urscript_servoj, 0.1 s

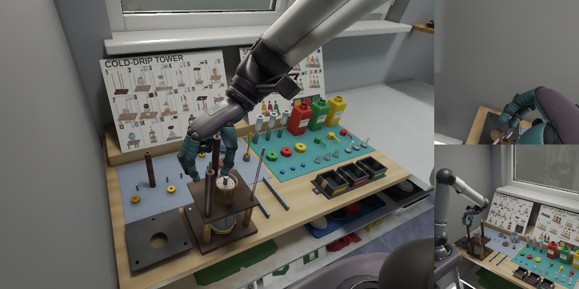R joints 12 18 7 115 43 67 -106, 374 93 1067, -26 9 -96, 15 99 5, 41, tips 15 19 125, 24 75 126, 6 75 126, -10 40 66, -21 39 59. Torso joints 748. Base. Camera 93 226 1383, 69 -36 -63, -41 -91 6
servoj([0.2119, 0.3206, 0.1170, 2.0060, 0.7426, 1.1703, -1.8559])
rq_move(146)
set_thumb([0.015, 0.019, 0.125])
set_index([0.024, 0.075, 0.126])
set_middle([0.006, 0.075, 0.126])
set_ring([-0.010, 0.040, 0.066])
set_little([-0.021, 0.039, 0.059])
set_torso([0.748])
set_base([0.000, 0.000, 0.0000])

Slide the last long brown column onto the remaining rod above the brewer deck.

servoj([0.2063, 0.2407, 0.1218, 1.9335, 0.7219, 1.2723, -1.7522])
rq_move(144)
set_thumb([0.015, 0.018, 0.125])
set_index([0.024, 0.075, 0.125])
set_ring([-0.010, 0.040, 0.065])
